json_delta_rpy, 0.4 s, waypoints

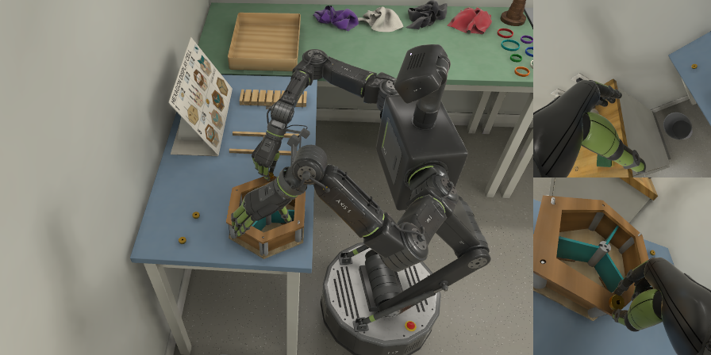R 475 -94 967, 0 1 -100, 65 76 0, 9, tips 10 29 125, 21 62 125, 7 45 69, -10 42 62, -22 41 55. L 523 341 1286, -1 0 -100, -100 0 1, 96, tips 15 12 123, 21 -106 124, 4 -106 125, -13 -107 122, -28 -104 102. Base. Camera 549 1027 2207, -4 -67 -75, -100 9 -3

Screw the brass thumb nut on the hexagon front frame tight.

{"right": {"position": {"x": -0.4, "y": -0.2, "z": 0.0}, "grip": 0.11, "thumb": {"thumb_x": 5.7, "thumb_y": -3.2, "thumb_z": -0.8}, "index": {"index_x": -5.7, "index_y": 3.4, "index_z": -0.2}, "middle": {"middle_x": 0.0, "middle_y": 0.0, "middle_z": -0.8}, "ring": {"ring_x": 0.0, "ring_y": 0.0, "ring_z": 0.2}, "little": {"little_x": 0.4, "little_y": 0.0, "little_z": -0.9}}, "left": {"position": {"x": -0.2, "y": 0.0, "z": 0.2}}}
